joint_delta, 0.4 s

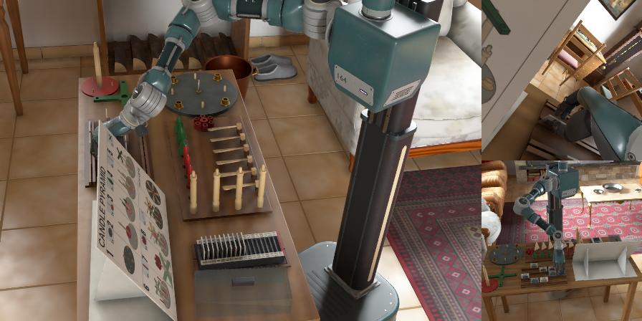R joints 79 60 -109 90 36 -50 88, 602 -368 64, 6 -4 -100, 88 -47 7, 10, tips 15 33 124, 24 57 126, 6 58 125, -10 41 66, -21 39 60. Torso joints 708. Base. Camera 1134 878 1155, -48 -61 -63, -81 59 5

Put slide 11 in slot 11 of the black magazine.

R494497501497493501509490t499506500i500493499m500492500l500500500 B500500500
